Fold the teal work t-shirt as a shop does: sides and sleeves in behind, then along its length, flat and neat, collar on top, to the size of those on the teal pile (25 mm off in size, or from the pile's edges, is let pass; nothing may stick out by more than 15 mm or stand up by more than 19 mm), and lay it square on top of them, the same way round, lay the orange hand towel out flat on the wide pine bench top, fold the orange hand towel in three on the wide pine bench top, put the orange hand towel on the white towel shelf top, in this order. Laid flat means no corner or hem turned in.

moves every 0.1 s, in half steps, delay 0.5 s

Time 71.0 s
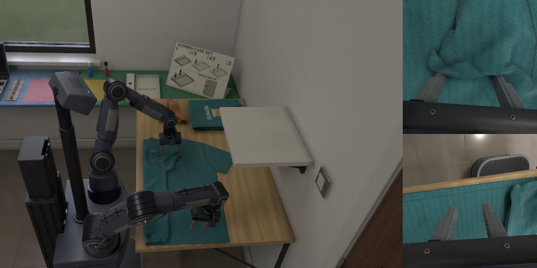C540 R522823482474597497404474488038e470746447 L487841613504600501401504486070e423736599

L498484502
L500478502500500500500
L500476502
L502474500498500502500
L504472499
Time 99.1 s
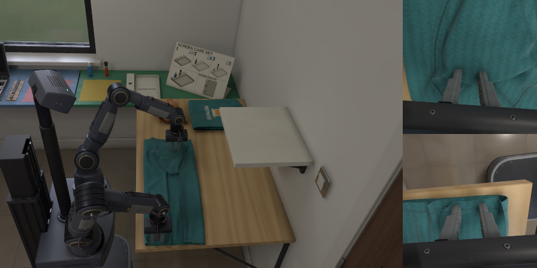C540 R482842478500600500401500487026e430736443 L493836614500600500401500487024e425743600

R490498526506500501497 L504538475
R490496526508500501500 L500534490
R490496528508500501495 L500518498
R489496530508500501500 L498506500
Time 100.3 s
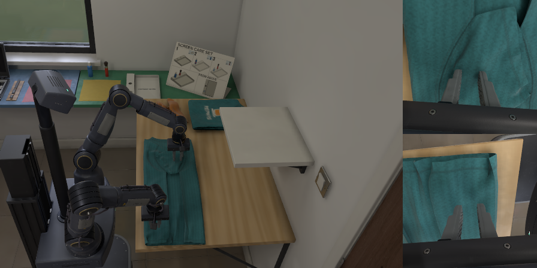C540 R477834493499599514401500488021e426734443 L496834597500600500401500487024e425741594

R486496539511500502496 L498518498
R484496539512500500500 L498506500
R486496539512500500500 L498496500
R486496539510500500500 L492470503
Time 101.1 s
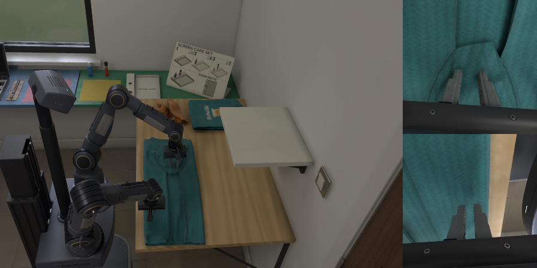C540 R471833510497596529401500488011e428735445 L492840587500600500401500487024e426740591

R487496534510500500496 L446504529
R487496532508498501500 L459524521
R489496532508500501500 L478542512
R491496530508500501500 L490536504
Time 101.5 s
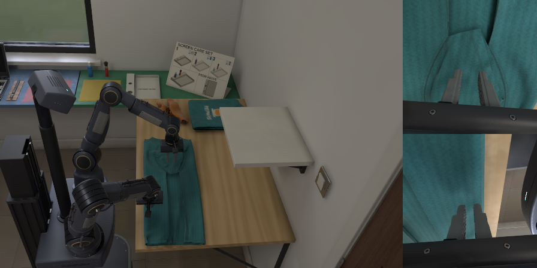C540 R469832518496593535401500488011e430735445 L487833590500600500401500487024e419737592

R488496528508500501495 L496520501
R488496526508500501500 L498506498
R490496524508500501500 L498496498
R491496522506500501500 L498468500
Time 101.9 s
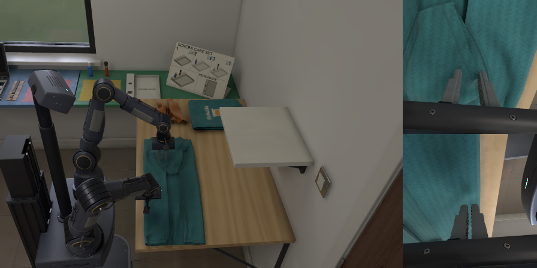C540 R466832526495591542401500487005e432735447 L477838596500600500401500487024e412736595

R493498519506500501500 L498446500
R494498511 L498458498
R496498503
hold
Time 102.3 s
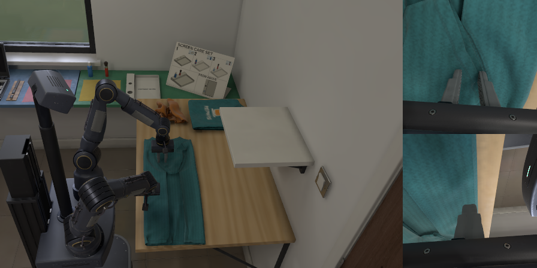C540 R464831532494588547401500487000e434736448 L477840596500600500401500487024e413736595

hold
R497500507 L486498476494500499497
R496500513 L472498450486500498494
R496498515 L463498437481500497500
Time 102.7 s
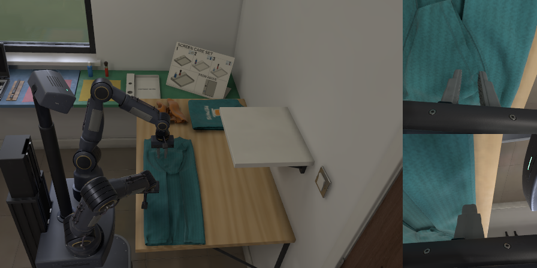C540 R463831535494587550401500487000e435736449 L476833596500600500401500487024e408735595

R497498517 L461498431479500497489
R495500519 L460496429477500498500
R495502521 L460496429473500496496
R495502519 L465496433473500496500
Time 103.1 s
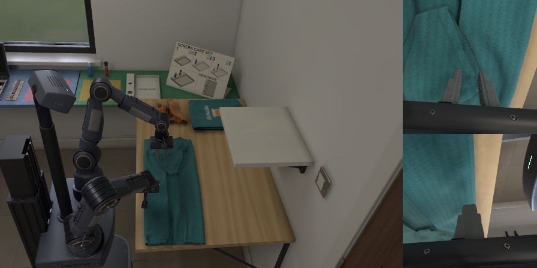C540 R463831537494586550401500487000e436736450 L474833590501600494401500487024e406734595

R495500519 L470496438473500496500
R497500519 L477496445471500497500
R497502517 L482496454471500497492
R496506515 L490498465477500496500
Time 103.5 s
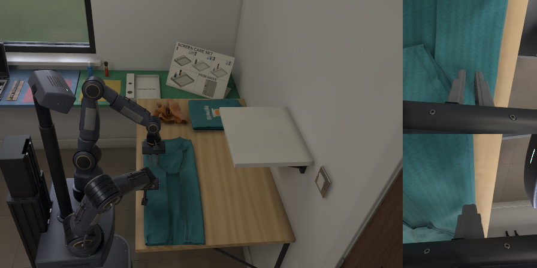C540 R462831541494587550401500487000e438736453 L465832575503597477401500487008e398733595

R496508513 L494502473483500497500
R498518511 L499516480490500500500
R498528511 L500528486
R497532509 L498534490
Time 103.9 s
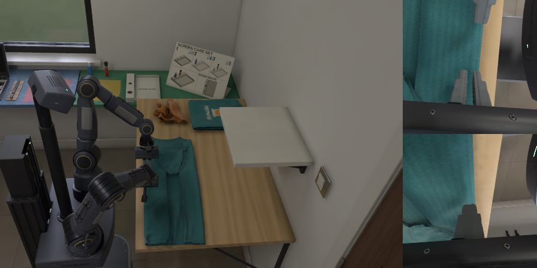C540 R462832545494587550401500487000e440737456 L460832563506590457401500487000e394733596

R496528503 L497530496
R498518488 L496518511
R502506475 L496504523
R502498465 L495498531
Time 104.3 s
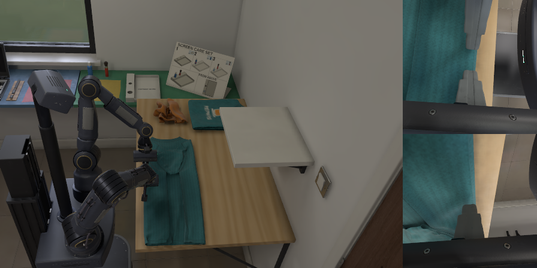C540 R461836548494587550401500487000e444738460 L460835559506586450401500487000e397734596

R502498461 L494498535
R503500457 L493500542
R505500455 L491500546
R504500451 L491500546
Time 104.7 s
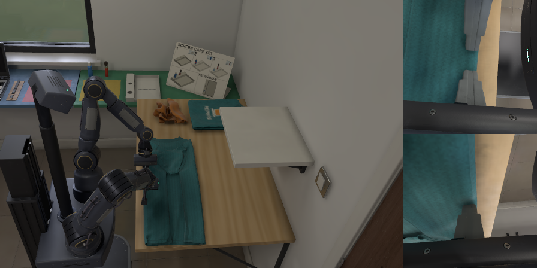C540 R461840546494586550401500487000e446739460 L459840561506586450401500487000e400734597

R504498447 L492500550
R507498444 L492500552
R507500442 L491498556
R506500438 L491498560
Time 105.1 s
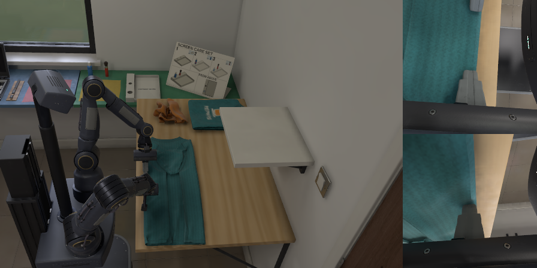C540 R462840537494586550401500487000e443739453 L458840570507586450401500487000e398734597

R506500436 L492500562
R508500434 L490500562
R510500434 L490500564
R508500434 L490500566
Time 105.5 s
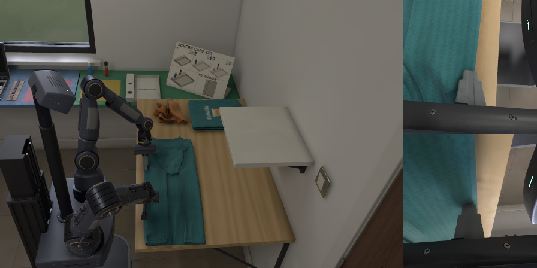C540 R464840525494586550401500487000e438738444 L457840581507586450401500487000e398735598

R508500434 L490500566
R507498432 L492500564
R509498432 L492500566
R508500434 L492500564
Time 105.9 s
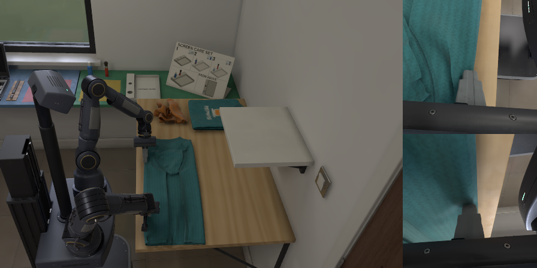C540 R466840511494586550401500487000e430737438 L455840596507586450401500487000e400736600

R508500436 L492498562
R508500438 L493498560
R509500442 L493500558
R507500444 L493500554
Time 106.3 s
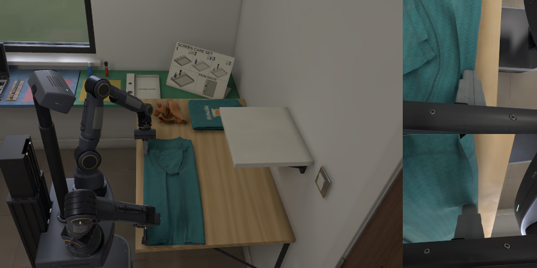C540 R468840496494586550401500487000e423736436 L453840610507586450401500487000e404738603

R506498446 L494500552
R504500451 L495498547
R505498457 L497496541
R503486469 L497484529
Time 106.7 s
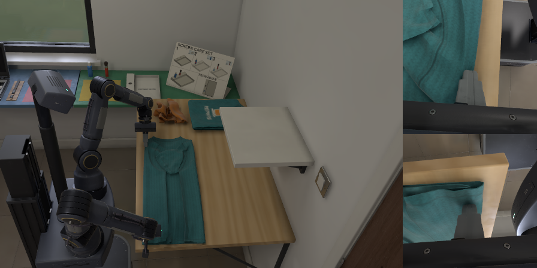C540 R470840482494586550401500487000e419736436 L452840624507586450401500487000e408740607

R501470484 L496470515
R499456492 L497456507
R498450498 L498452500
R498466500 L498466498
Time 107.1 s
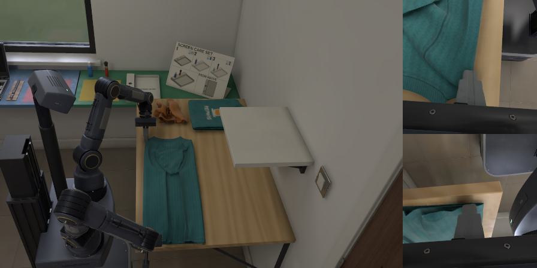C540 R472840472494586550401500487000e418736435 L452840635506586450401500487000e411744611

hold
hold
hold
R517500528 L523498480
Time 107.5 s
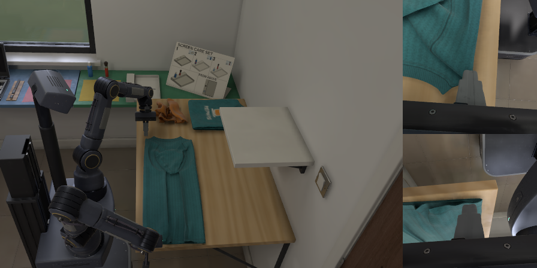C540 R472831470494587550401500487000e412734438 L451831637507587450401500487000e409742610

R535500555 L548498458
R547500567 L562500445
R547498567 L562498445
R548498573 L566498443
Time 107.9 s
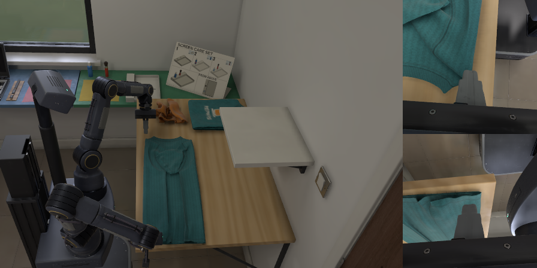C540 R472830470494587550401500487000e412734438 L451830637506586450401500487000e409742609

R551498577 L569498440
R551498579 L569498440
R552498581 L571498438
R554498582 L571498440
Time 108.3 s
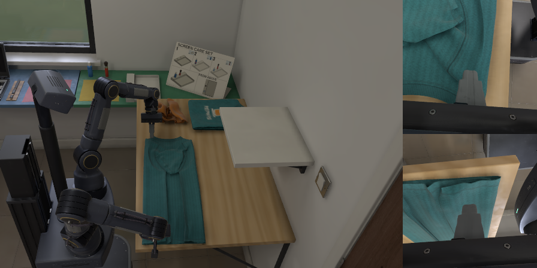C540 R481830483493587550401500487000e422736435 L463830626506587450401499487000e411741607

R554498580 L571498438
R554498582 L573498436e538514494
R551500579 L569498438e539516492
R549500577 L565498441
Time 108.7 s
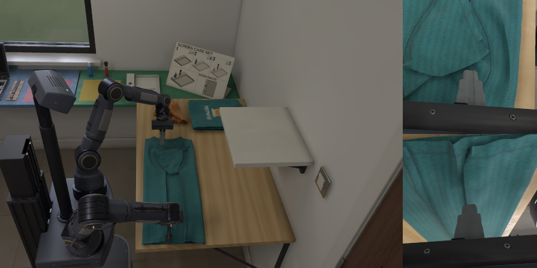C540 R493830501493587550401500487000e438741437 L479830613506587450401499487000e418742605

R546498572 L564498443
R542498570 L560498444
R539498565 L553498449
R536498561 L549498450
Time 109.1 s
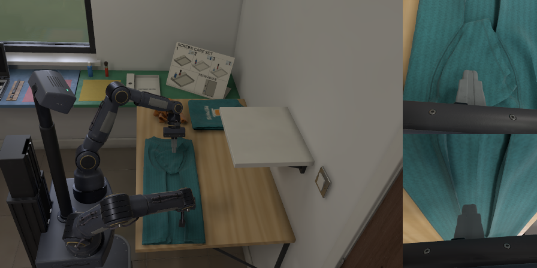C540 R505830519493587550401500487000e454747445 L495830600506587450401499487000e426745603

R532500558 L545498452
R526500550 L538498457
R521498545 L532500462
R517498540 L527500465
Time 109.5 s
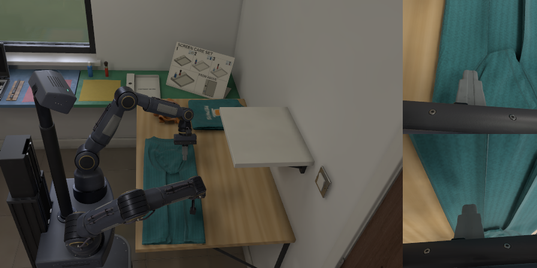C540 R515830535493587550401500487000e464753456 L509830588506587450401500487000e435748599

R512500535 L521498468
R507500529 L514498473
R504500524 L509498478
R499502520 L505502479
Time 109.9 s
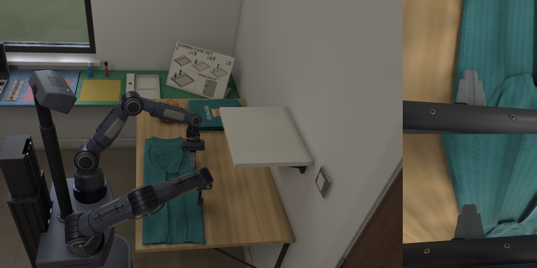C540 R522830546493587550401500487000e470758465 L518830578506587450401499487000e442751595

R499506516 L503506481
R498514512 L502514486
R496520511 L500522488
R495524509 L498526490
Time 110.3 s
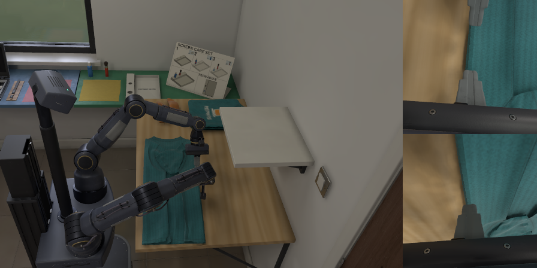C540 R524831553493587550401500487000e472761471 L522830572506586450401500487000e444753592

R497526507 L499524492
R499526504 L499524494
R498520500 L498522498
R500512488 L498512511
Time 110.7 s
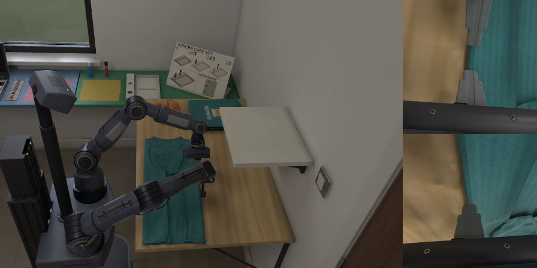C540 R524834557494587550401500487000e474763473 L522833569506586450401500487000e446754591

R500504474 L496504523502500500500
R502498465 L495500531504500499500
R504496461 L493498534504500499500
R501498457 L494498537504500501500
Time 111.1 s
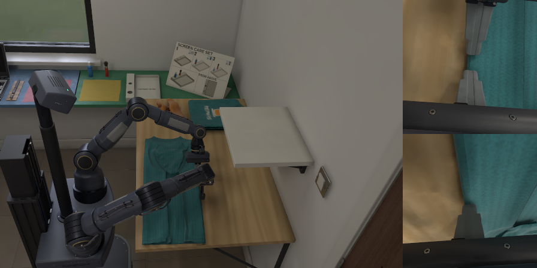C540 R523839558494587550401500487000e475765474 L522839568506586450401500487000e447755591

R503500453 L493498544504500501500
R504498451 L493498546504500499500
R504498447 L492498548504500499500
R505498441 L492500552506500501500
